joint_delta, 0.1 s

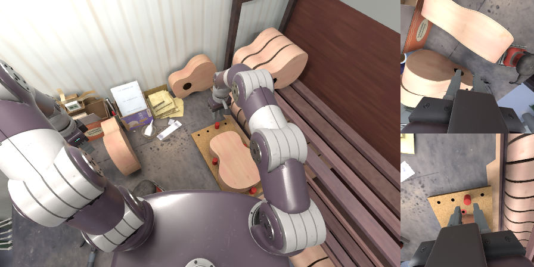R joints -13 60 14 61 0 45 -15, 563 -72 919, 0 0 -100, 47 -88 0, 29. L joints 43 13 29 104 0 35 -81, 315 428 1041, 0 0 -100, -61 -79 1, 29. Torso joints 796. Base. Camera 11 3 1657, 52 1 -86, 2 -100 0

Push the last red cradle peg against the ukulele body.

R501526505487498478501511 L500500500500500500501500 B500500500
